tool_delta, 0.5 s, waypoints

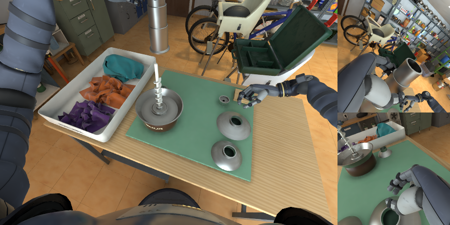R 334 489 394, -64 65 -42, -54 1 84, 13, tips 15 33 124, 24 61 126, 7 61 125, -10 41 66, -22 39 59. L -35 112 451, 93 31 -19, -20 0 -98, 40, tips 16 -19 124, 24 -73 126, 7 -74 125, -10 -43 56, -22 -42 51. Base. Camera 628, 0 82 58, 100 0 0

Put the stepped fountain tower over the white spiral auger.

R454476515503510496499t500499500i500500500m500499500r500500500l500500500 L484547501488500504486t503478495i499511498m500511497r500500500l501500501 B500500499
